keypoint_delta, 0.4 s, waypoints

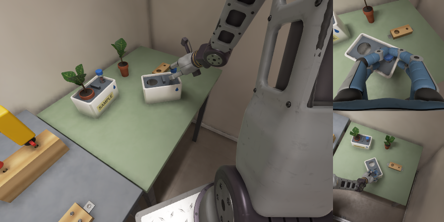R 40 391 588, -46 67 58, 78 -2 63, 0, tips 20 -5 145, 18 8 144, -18 30 147, -18 -30 146. Base. Camera 539, 0 75 66, 100 0 0

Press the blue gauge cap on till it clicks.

R478430490490500495516499514t499487501i500512501m500505500r500494500 B500500500
